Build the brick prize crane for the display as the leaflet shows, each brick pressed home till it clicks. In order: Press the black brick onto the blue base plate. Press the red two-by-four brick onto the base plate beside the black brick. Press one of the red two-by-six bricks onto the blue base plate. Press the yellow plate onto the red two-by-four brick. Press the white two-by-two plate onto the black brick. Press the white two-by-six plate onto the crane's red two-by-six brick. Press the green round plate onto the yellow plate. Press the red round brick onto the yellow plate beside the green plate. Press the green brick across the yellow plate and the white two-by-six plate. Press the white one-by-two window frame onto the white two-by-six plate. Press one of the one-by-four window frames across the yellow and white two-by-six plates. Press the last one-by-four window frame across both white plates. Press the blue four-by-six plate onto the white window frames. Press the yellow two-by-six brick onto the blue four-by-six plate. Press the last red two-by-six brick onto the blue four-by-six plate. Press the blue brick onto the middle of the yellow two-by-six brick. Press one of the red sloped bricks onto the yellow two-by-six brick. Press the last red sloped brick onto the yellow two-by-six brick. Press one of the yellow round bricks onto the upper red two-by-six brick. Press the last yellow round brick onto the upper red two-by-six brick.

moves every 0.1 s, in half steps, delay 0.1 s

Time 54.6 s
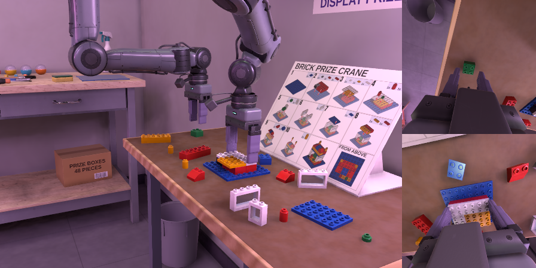C514 R526576480500600500545500410088e514476415 L497571564500600500561500421043e418515519

hold
hold
hold
hold
R500500500500500500510
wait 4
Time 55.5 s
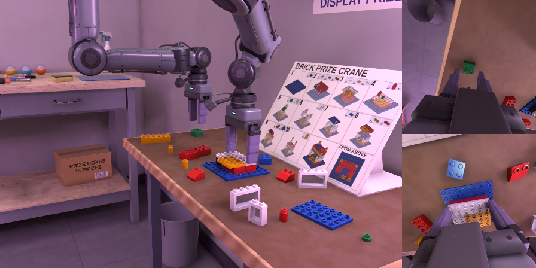C514 R526576480500600500544500410094e514476415 L497571564500600500561500421043e418515519

hold
R500490498
R502472496
R512468478500500500460
R529480447500500500460
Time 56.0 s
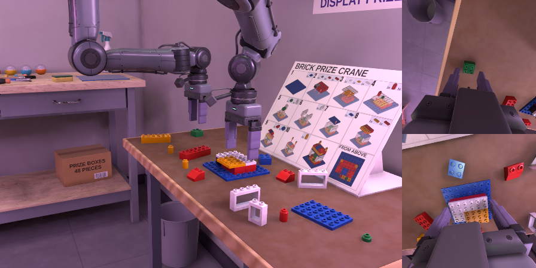C514 R526572480500600500545500410094e515475413 L497571564500600500561500421043e418515519

R540492421500500500460e518482430
R544498411
R546500411
R546500413500500500460
R546500411500500500460
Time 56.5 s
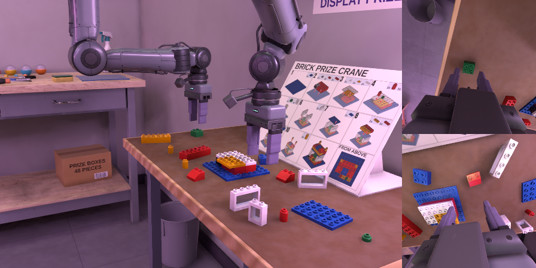C514 R538570458500600500544500410060e519471395 L497571564500600500561500421043e418515519

R546502411500500500462
R546502411e499478440
R546500411
R546500411
R546502409
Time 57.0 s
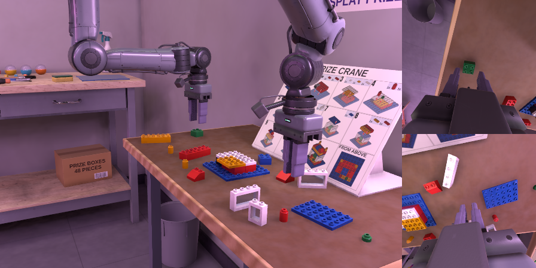C514 R550570433500600500545500410015e518466378 L497571564500600500561500421043e418514519

R546502411
R546500411
R546502411e495482470
R546504411e498484478
R542502417500498500500e496490482
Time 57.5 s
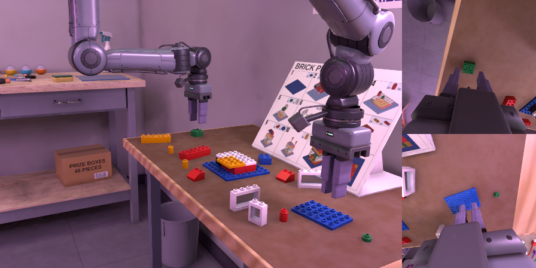C514 R563571408500600500545500411015e516462367 L497571564500600500561500421043e418514519

R536502427e498492488
R529502447
R519502466
R508502482
R502500492
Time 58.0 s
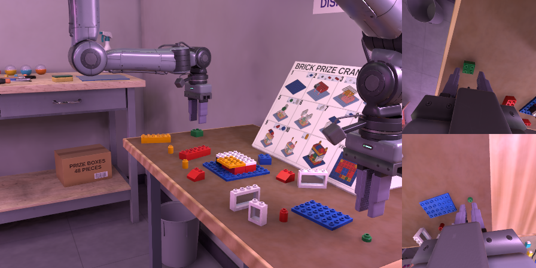C514 R571571392500600500545500411015e516461365 L497571564500600500561500421043e418515519

hold
hold
hold
hold
R500526502
R500548502
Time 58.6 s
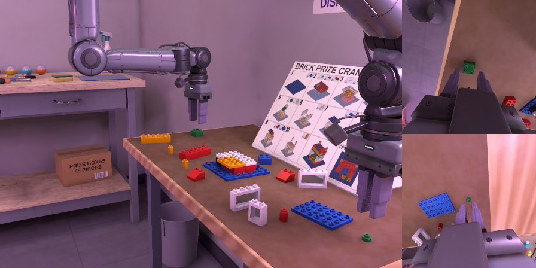C514 R571571392500600500545500411015e516461365 L497571564500600500561500421043e418515519

R498550502
R500538500
R502522500
R500510500
hold
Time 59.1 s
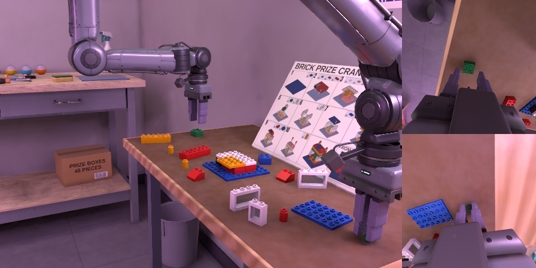C514 R571582392500600500545500411015e516467372 L497571564500600500561500421043e418515519

hold
R502500500500500500485
hold
R500500502
hold
hold
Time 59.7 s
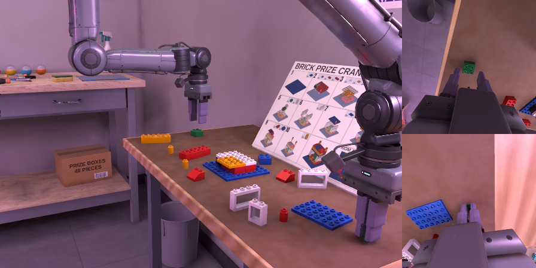C514 R571582392500600500545500411009e516467372 L497571564500600500561500421043e418515519

hold
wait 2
R496480504
R490458512
R479442528
R463442551
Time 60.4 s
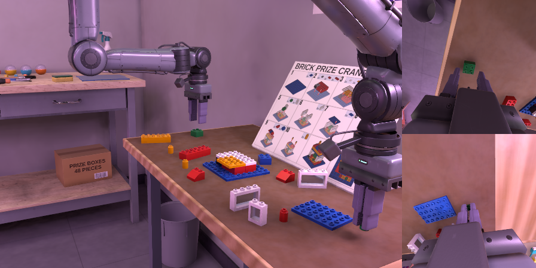C514 R570576394500600500545500411008e516465368 L497571564500600500561500421043e418515519

R450462573500500500500e498482482
R438488585e500500502
R434500591e502512516
R434502589e505516524
R436500587e505518530
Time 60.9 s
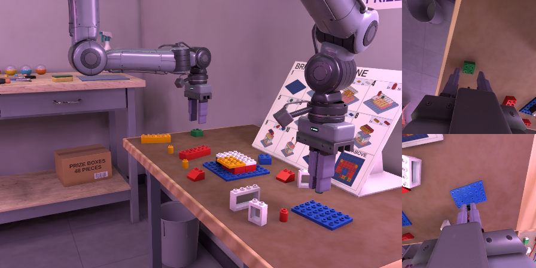C514 R554569416500600500545500411008e515462365 L497571564500600500561500421043e418515519

R436500589e505520536
R436500591500502500500e507520544
R436500589
R436500587
R436500589
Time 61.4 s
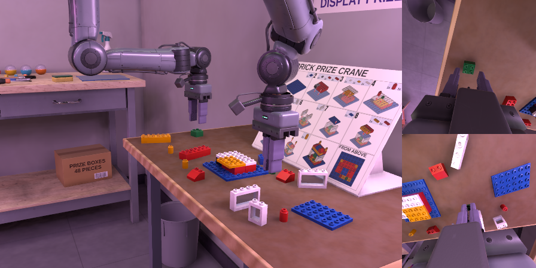C514 R536569440500600500544500410008e517468375 L497571564500600500561500421043e418514519

R436498589
R438498587e502518568
R446500577e499514566
R455500563e495514556
R467500545e495510538
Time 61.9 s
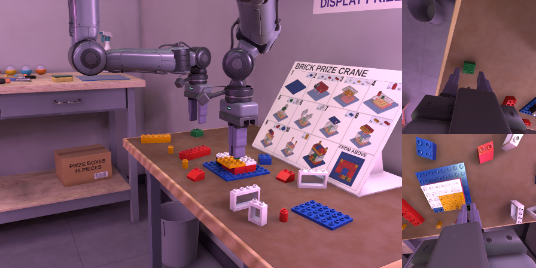C514 R520569463500600500545500410008e517474393 L497571564500600500561500421043e418515519

R479500526e497506524
R490500512
hold
hold
hold
R500512498
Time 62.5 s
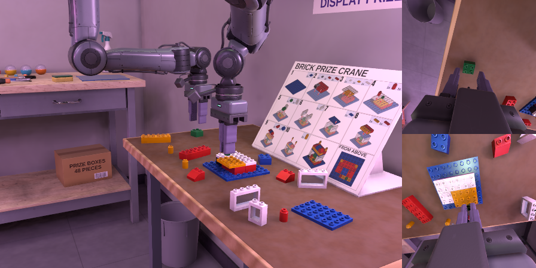C514 R516569469500600500544500410008e516475400 L497571564500600500561500421043e418514519

R500522498
R498520500
R500512502
R500506502
R498502502
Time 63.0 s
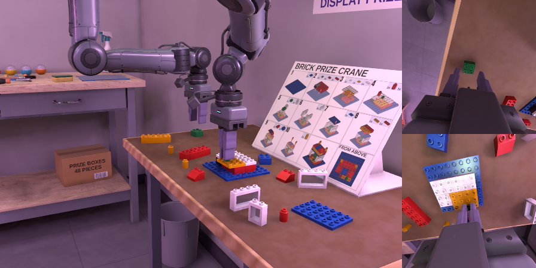C514 R516573469500600500545500410008e515477400 L497571564500600500561500421043e418514519

R498502498
R498502496
R500500496
R504500498
R504500502
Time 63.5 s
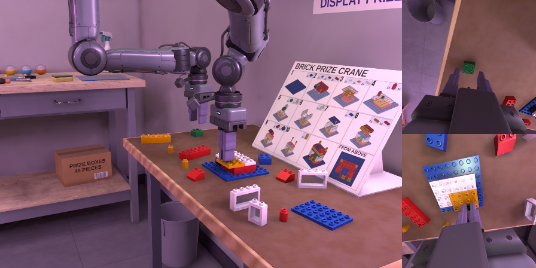C514 R516573468500600500545500410008e515477400 L497571564500600500561500421043e418514519

R502502506
R500508504
R498514500
hold
hold
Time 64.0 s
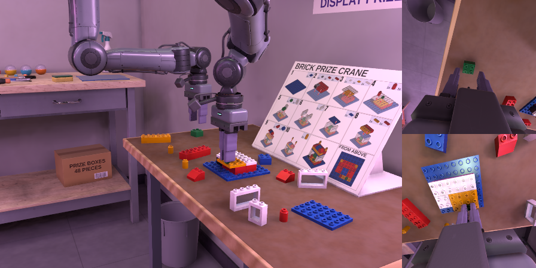C514 R516574469500600500544500410008e515478401 L497571564500600500561500421043e418514519

R498504500
R498500500
hold
hold
hold
R500500500500500500510
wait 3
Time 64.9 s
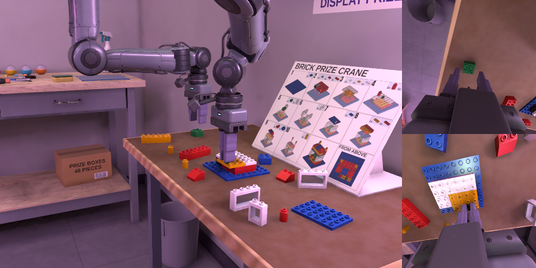C514 R516574469500600500544500410014e515478401 L497571564500600500561500421043e418514519

R500490498
R502472496
R510470478500500500508
R521486446
R530498419e506482426
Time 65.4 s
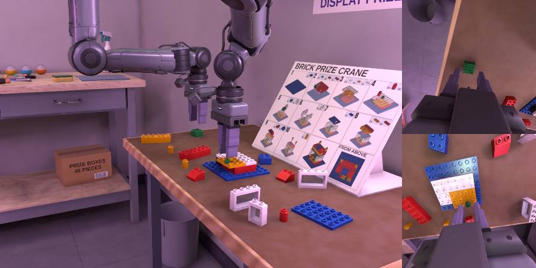C514 R517570467500600500545500410026e516476398 L497571564500600500561500421043e418514519

R534500409e502478418
R536500409e496478418
R536502409e492478420
R536502409
R536502407
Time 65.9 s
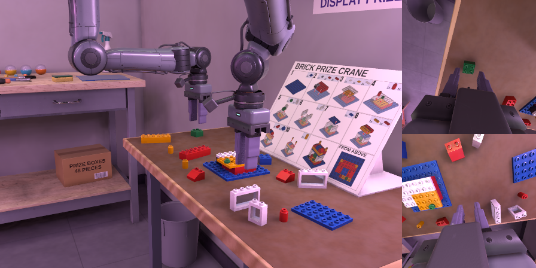C514 R526570443500600500545500410026e516471376 L497571564500600500561500421043e418514519

R534502409
R534502409
R532504415500498500500
R530506427e485478456
R521506446
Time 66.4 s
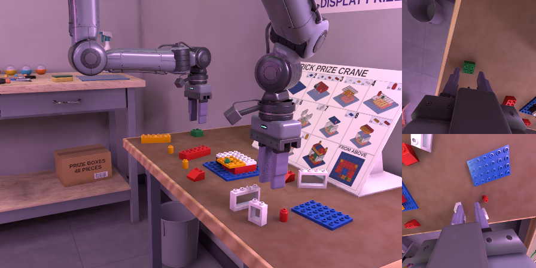C514 R536570418500600500545500411026e511465358 L497571564500600500561500421043e418514519

R515504464
R506504480
hold
R500500500
hold
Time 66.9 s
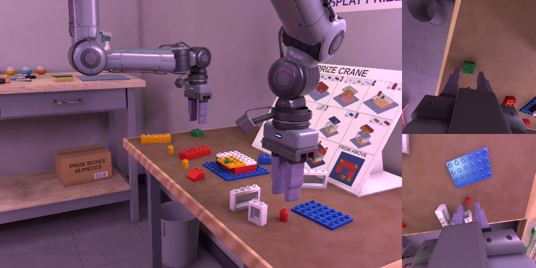C514 R539571409500600500545500411026e509463354 L497571564500600500561500421043e418514519

hold
R500522500
R500544502
R500546502
R500536502
R502520500
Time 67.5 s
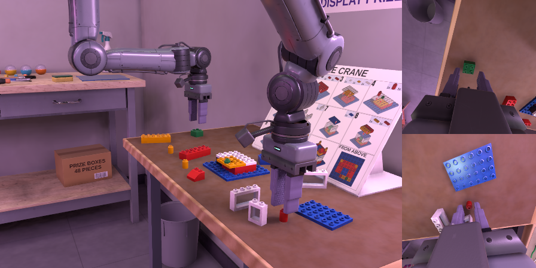C514 R539578409500600500545500411026e509467357 L497571564500600500561500421043e418514519

R500508500
hold
hold
R500500500500500500482
hold
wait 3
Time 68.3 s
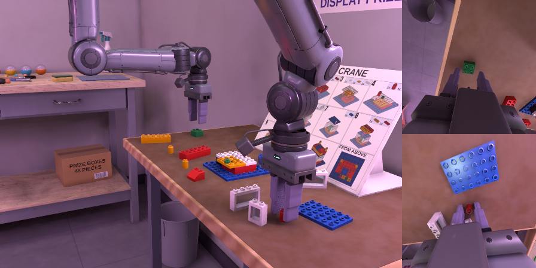C514 R539581409500600500545500411026e508468358 L497571564500600500561500421043e418514519

hold
hold
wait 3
R498482504
R496462510
R489448528e510478496
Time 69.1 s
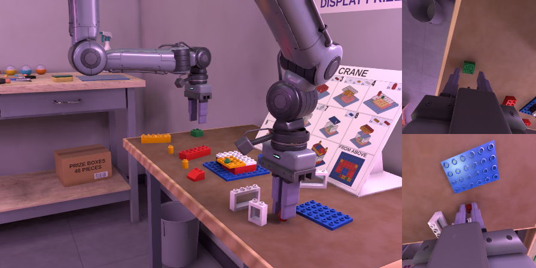C514 R539580410500600500545500411014e508467357 L497571564500600500561500421043e418514519

R479444550e516482510
R472460571e521496530
R468478583
R464492589
R464498591
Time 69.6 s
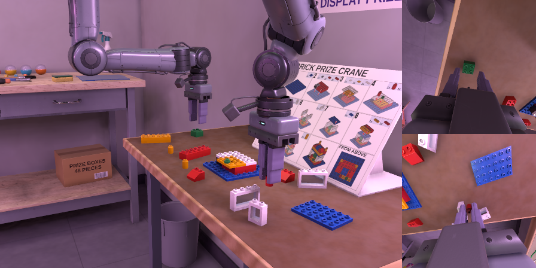C514 R533568425500600500545500411014e513465362 L497571564500600500561500421043e418515519

R464502591
R464500591500502500500
R464498591e512516578
R466500591e510514580
R466500591e504516582
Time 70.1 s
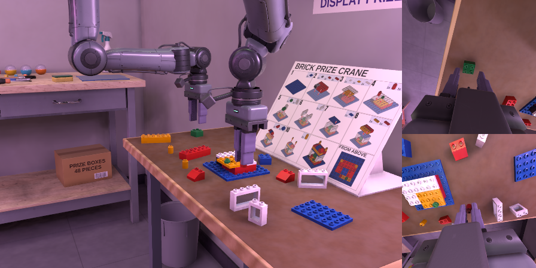C514 R523568450500600500544500410014e517472382 L497571564500600500561500421043e418514519

R464500589e498516582
R468500579e496512574
R473500565e493508560
R483500544e495506542
R489500526e497502524
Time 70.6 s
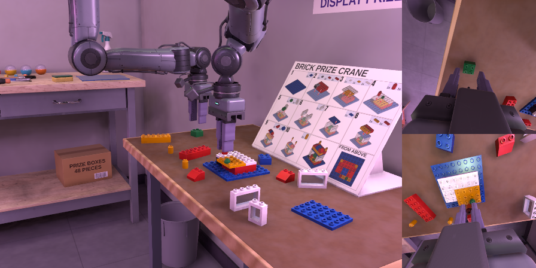C514 R514568472500600500544500410014e516475403 L497571564500600500561500421043e418514519

R494500510
R498500504
hold
hold
R502512500 L498516498
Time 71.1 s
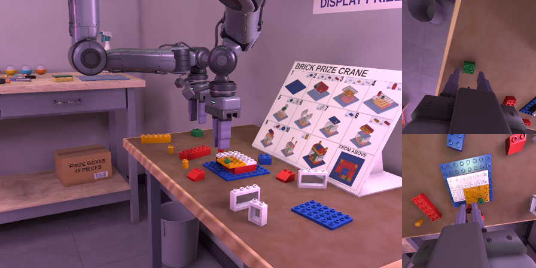C514 R513568476500600500545500410014e516476407 L497571564500600500561500421043e418514519

R502522500 L498530498
R500522500 L498534498
R500514500 L500532500500498500500
R500506498 L500526500
R500502498 L500518500500500500500
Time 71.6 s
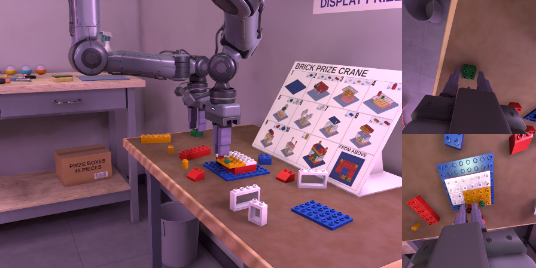C514 R513572476500600500545500410014e514477407 L496579564500600500561500421043e419514518

R502502500 L498512500
L500506500500500500480
R500500504
hold
R496500502
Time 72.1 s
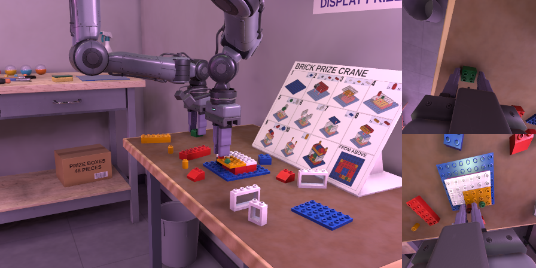C514 R513572476500600500545500410014e514478408 L496581563500600500561500421043e420514518

R496502498
R498508498
R500514498
R500512498
L500500500500500500490
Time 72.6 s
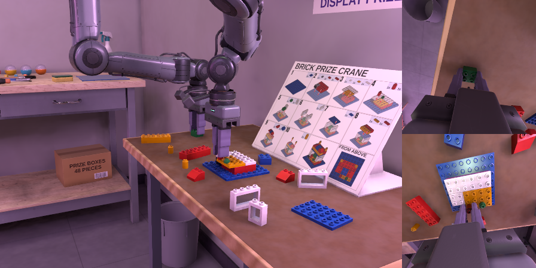C514 R513573476500600500545500411014e514478408 L496581563500600500561500421031e419514518

R500506498
R500502498
hold
hold
L500500500
hold
hold
R500500498500500500510
R500500498500500500509
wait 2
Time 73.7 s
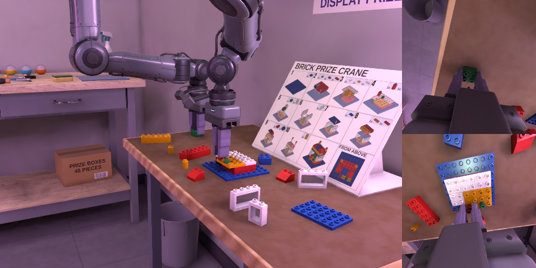C514 R513573476500600500545500411016e514478407 L496581564500600500561500421031e420515518

hold
hold
R500488500 L500490498
R500466500 L502472492
R506462480500498500519 L508454478500502500500
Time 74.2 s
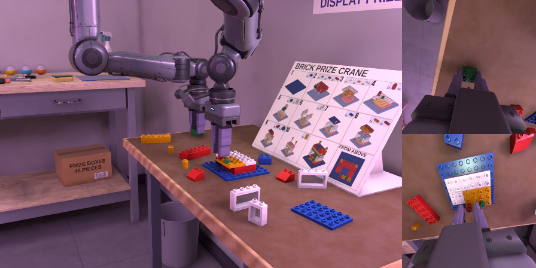C514 R513571476500600500545500410023e514478407 L496579563500600500561500421031e419514518

R513480440500494500500 L515442456500504500500
R520496408500490500500 L520452428500504500500
R522504393500488500500e506482402 L526474407498506500500
R520506394500488500500e502476402 L530490403498506500500
R522506395500488500500 L532494401500506500500
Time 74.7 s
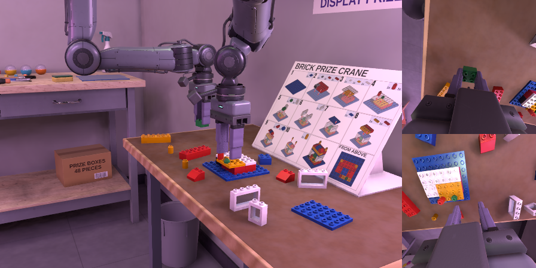C514 R517568456500600500551500414042e517474389 L502568546500600500558500418031e415514520

R522506395500486500500 L530496401500508500500
R522506393500486500500 L530496401498508500500
R522506391500488500500 L532494399498506500500
R522508393500488500500 L532494399498506500500
R518508402500488500500e474470431 L532496401500508500500
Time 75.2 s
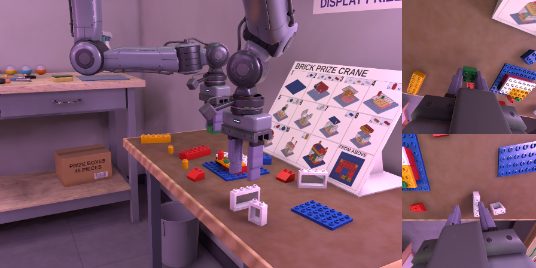C514 R523569426500600500562500421042e512467363 L510567518500600500553500415031e419515523

R516506416500490500500 L532494401500506500500
R515502436500494500500 L530494401498506500500
R509502456500496500500 L530494401498508500500
R504502478 L528496409500506500500
R502500492498498500500 L526496421500506500500
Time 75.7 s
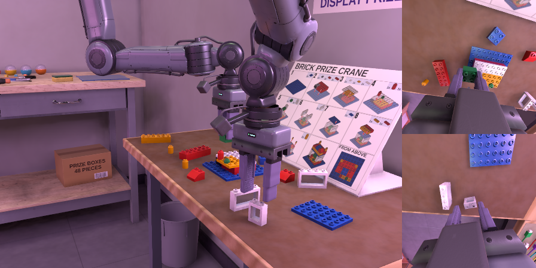C514 R526570408500600501567500426042e506461348 L519565491499600500547501412031e432514520

R500500500 L519496440
R500500502500500500500 L511496460
L506500478498502498500
hold
L500500500500500500500
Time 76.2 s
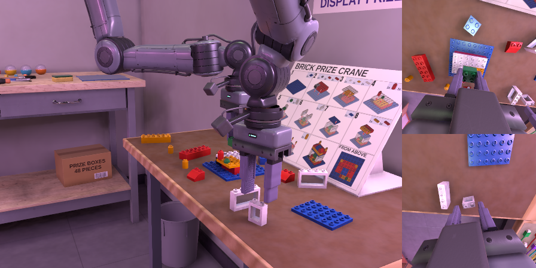C514 R526570407500600500568500426042e505461348 L522565478500600500544500410031e440513514

hold
hold
R500510500 L500524502
R500520500 L498544504500498500500
R498524500 L498536502
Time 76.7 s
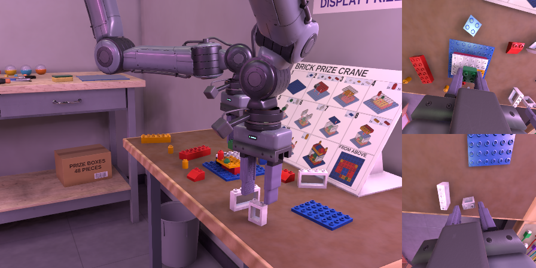C514 R526572407500600500568500426042e505462348 L522568479500600500545500410031e440513514

R500520502 L500516500
R502516502 L502506500
R500512500
R498508500 L498500500
R500504500500500500480 L496500500
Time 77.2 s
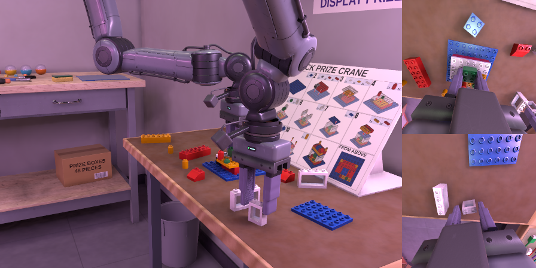C514 R526577408500600500568500426042e505464350 L522572479500600500545500411031e439513513

R500502500 L496502498
L500502496
L502502496
L504504498
L502512500
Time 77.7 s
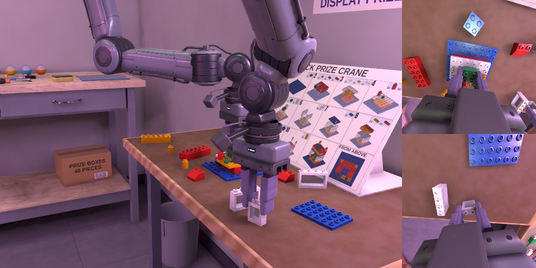C514 R526577408500600500568500426031e505465350 L522572479500600500545500411031e439513513

L500522502
L498520502
hold
L498508502
L498502502
L498500502
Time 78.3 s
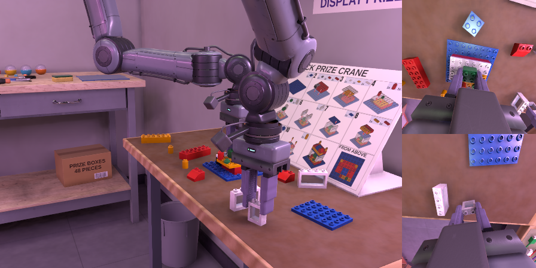C514 R526577408500600500568500426031e505465350 L522573479500600500545500411031e439513512

R500500500
L500500500
hold
L502500500500500500510
L500500500500500500509
L500500500
hold
